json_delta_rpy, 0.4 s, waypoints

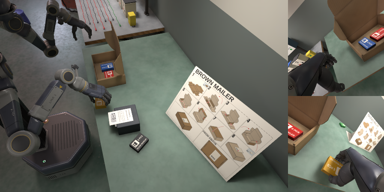R 443 -240 73, 0 0 -100, 99 -12 0, 50, tips 16 14 125, 21 79 126, 4 80 125, -12 79 121, -28 77 109. L 418 265 142, 0 0 -100, -100 0 0, 73, tips 15 -3 124, 21 -91 125, 4 -91 125, -13 -91 121, -27 -92 108. Base. Camera 483 -892 838, 19 61 -77, 95 -30 0

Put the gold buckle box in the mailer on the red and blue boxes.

{"right": {"position": {"x": 4.8, "y": 16.9, "z": 21.7}, "rotation": {"roll": 0.0, "pitch": 0.1, "yaw": 0.0}, "grip": 0.37, "thumb": {"thumb_x": 0.0, "thumb_y": 12.9, "thumb_z": -1.2}, "index": {"index_x": -0.1, "index_y": -7.7, "index_z": -0.6}, "middle": {"middle_x": 0.0, "middle_y": -3.2, "middle_z": -0.4}, "ring": {"ring_x": -0.4, "ring_y": -1.6, "ring_z": 0.4}, "little": {"little_x": 0.0, "little_y": -0.1, "little_z": 0.0}}, "left": {"position": {"x": 0.5, "y": 0.5, "z": -0.5}, "thumb": {"thumb_x": 0.0, "thumb_y": -0.7, "thumb_z": -0.1}, "index": {"index_x": 0.0, "index_y": -0.2, "index_z": 0.0}, "middle": {"middle_x": 0.1, "middle_y": 0.5, "middle_z": 0.0}, "ring": {"ring_x": 0.7, "ring_y": -0.1, "ring_z": -0.1}, "little": {"little_x": 0.0, "little_y": 0.1, "little_z": 0.2}}, "base": {"forward": -0.1, "left": 0.2, "turn_left": 0.0}}
